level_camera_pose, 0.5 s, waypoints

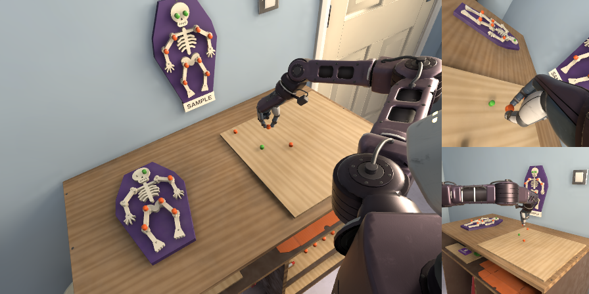R 81 545 648, 1 100 0, -100 1 7, 4, tips 13 26 105, 13 49 106, 6 36 60, -8 34 53, -18 33 48. Base. Camera 640, -9 69 72, 99 13 0
R520636412501600500400501507004t500500500i500500500m500500500r500500500l500500500 B500500500

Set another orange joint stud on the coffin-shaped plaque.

R473636394500600500400500498000t501504499i501496499m500500499
